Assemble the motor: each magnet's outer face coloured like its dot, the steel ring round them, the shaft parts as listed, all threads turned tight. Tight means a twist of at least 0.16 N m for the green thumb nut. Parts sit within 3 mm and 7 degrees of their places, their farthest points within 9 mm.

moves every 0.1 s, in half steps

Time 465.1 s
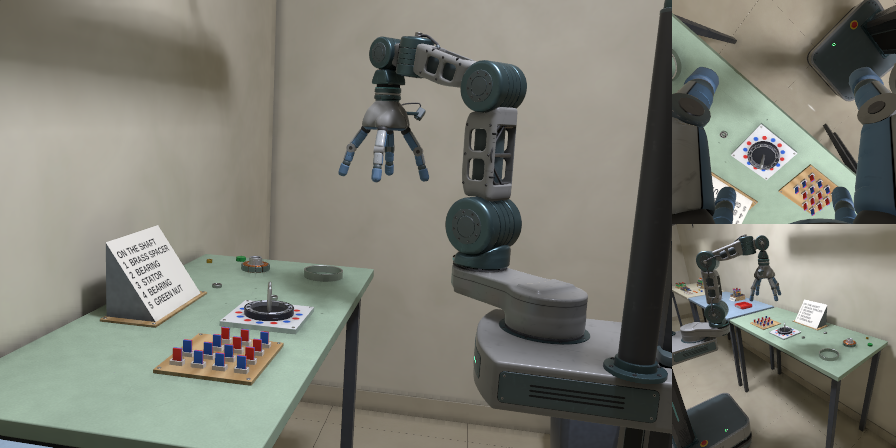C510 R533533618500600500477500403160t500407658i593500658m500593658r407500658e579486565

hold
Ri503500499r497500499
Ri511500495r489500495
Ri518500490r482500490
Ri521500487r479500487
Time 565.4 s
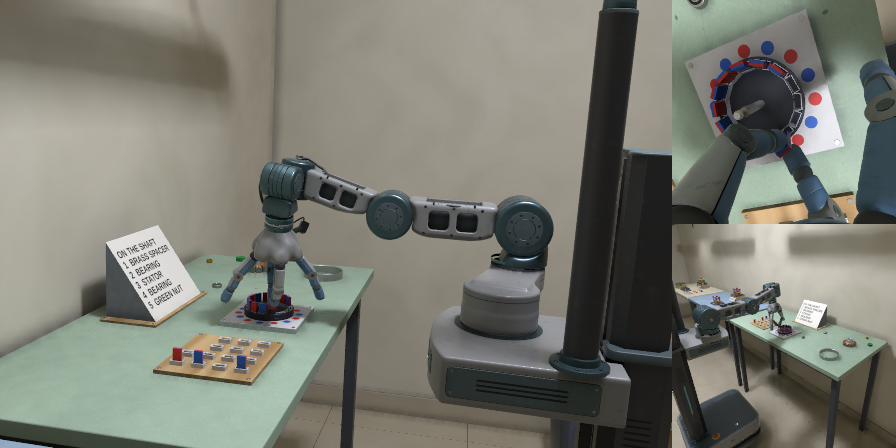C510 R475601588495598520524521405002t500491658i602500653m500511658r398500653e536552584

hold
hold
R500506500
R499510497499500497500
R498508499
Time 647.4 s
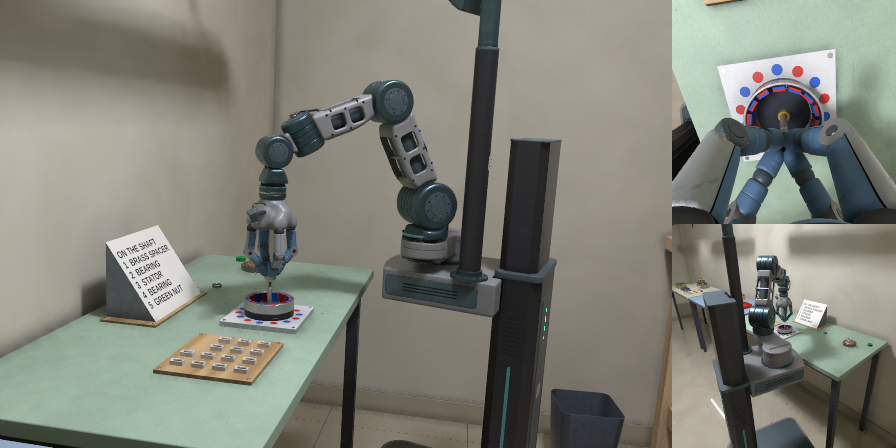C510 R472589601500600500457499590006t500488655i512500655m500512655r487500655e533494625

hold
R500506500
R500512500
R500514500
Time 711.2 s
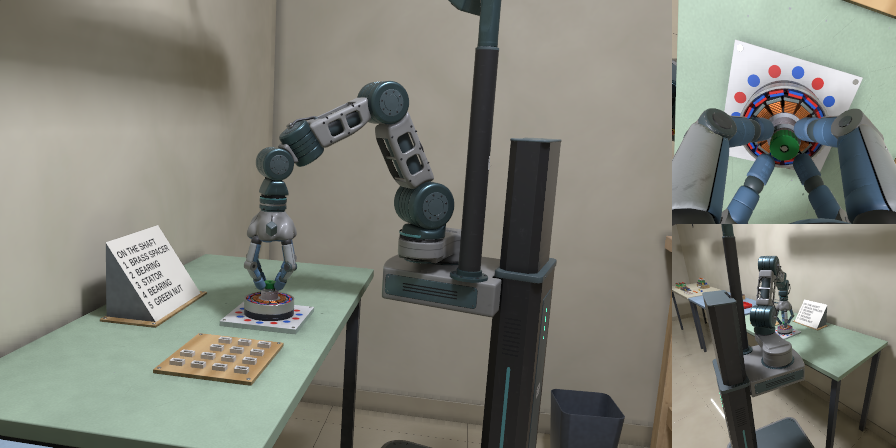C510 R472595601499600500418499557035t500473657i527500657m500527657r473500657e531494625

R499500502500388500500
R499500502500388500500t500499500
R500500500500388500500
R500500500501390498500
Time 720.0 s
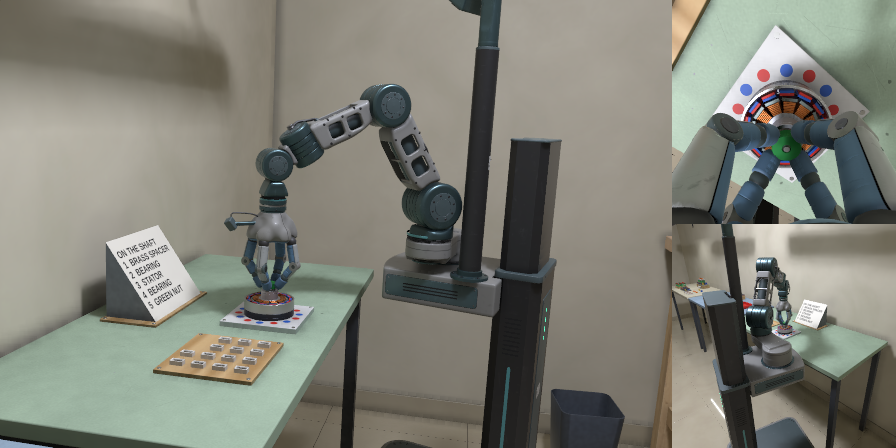C510 R472596601500600501530500596022t500481656i523500657m500522658r481500656e532496622

Rm500463475r532500479
Rt500517491i472500484m500470483r525500485
Rt500506498i490500496m500489496r509500496
Rt500499500i501500500m500501500r499500500
Rt500497500i503500500m500503500r497500500
Rt500495499i504500499m500505499r495500499
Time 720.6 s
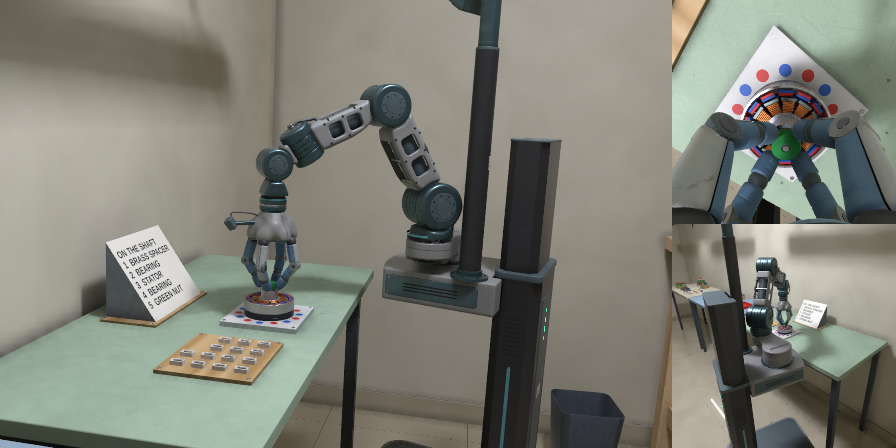C510 R472595601500600501531500595028t500478657i525500657m500524658r478500657e532496623

Rt500492500i507500500m500508499r491500500
Rt500492500i504500500m500505499r491500500
Rt500495501m500503500r494500501
R501496498t500499501r498500501
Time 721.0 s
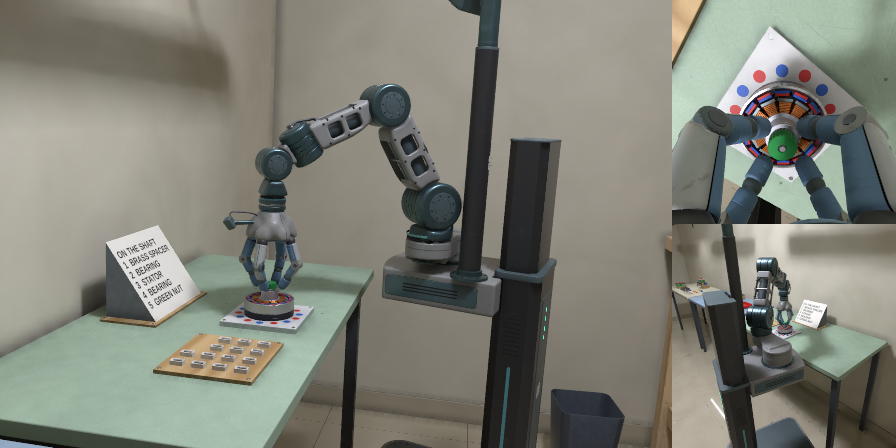C510 R472595602500600500532500595042t500469657i530500657m500530657r469500657e532496623

R501484498
R500464500
R502438501
R502418501
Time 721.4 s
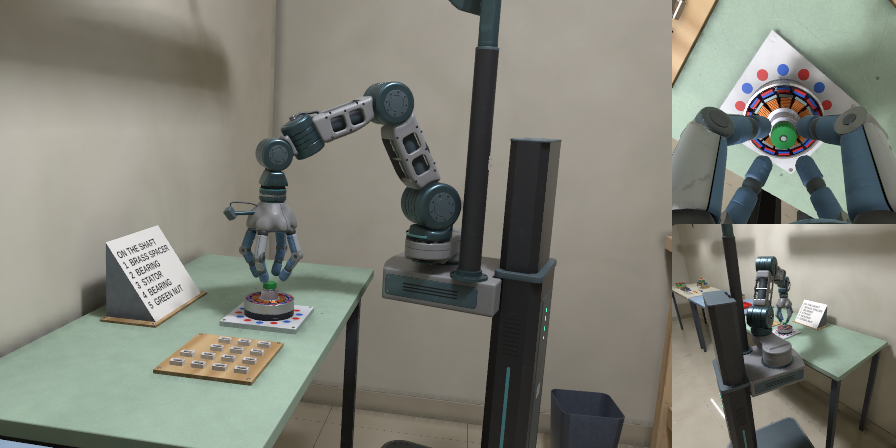C510 R472590601500600500532500595042t500469658i530500657m500531657r469500658e535494624

R500408500
R499412502
R499432502
R500454500
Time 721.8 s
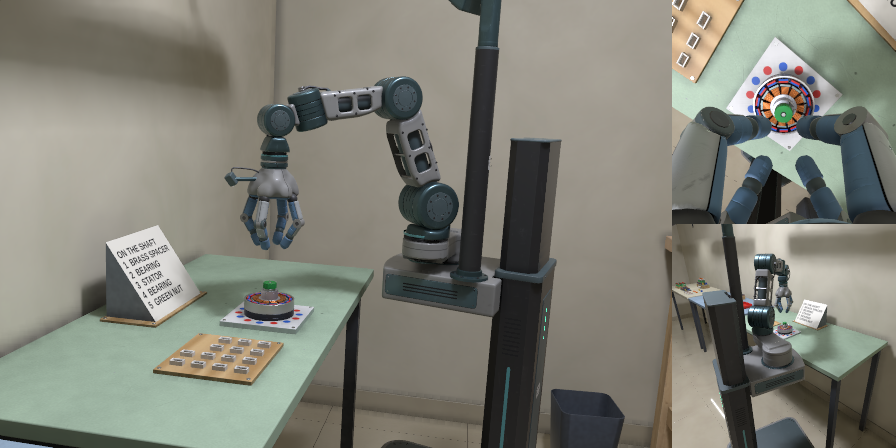C510 R472571601499600500531500595042t500470658i530500657m500531657r469500658e539491626

R500478500
hold
hold
hold
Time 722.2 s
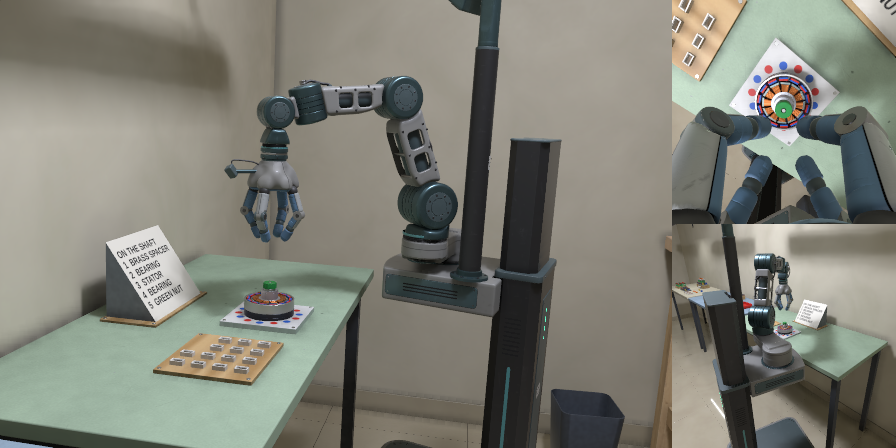C510 R472568601500600500531500595042t500470658i530500657m500531657r469500658e539491627

hold
R500500500
hold
hold
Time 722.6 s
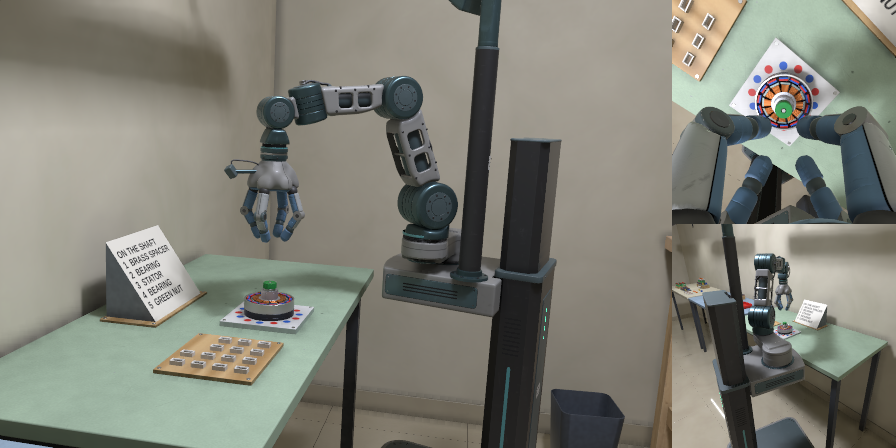C510 R472568601500600500531500595042t500470658i530500657m500531657r469500658e539491627

hold
hold
hold
hold
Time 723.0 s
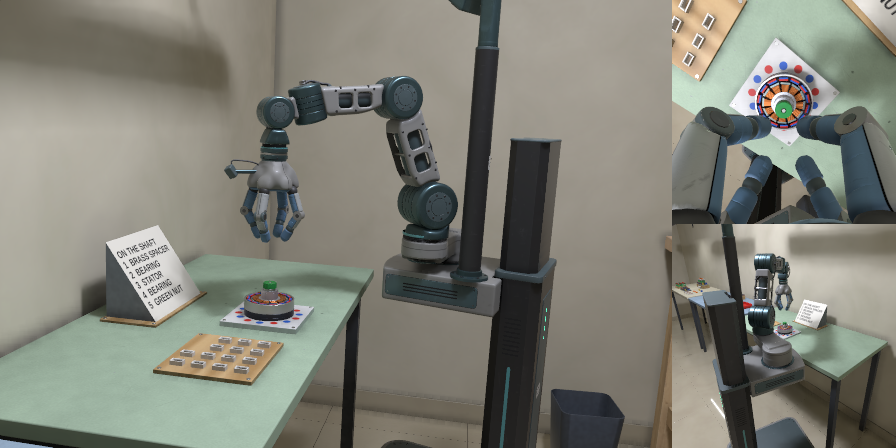C510 R472568601500600500531500595042t500470658i530500657m500531657r469500658e539491627

done
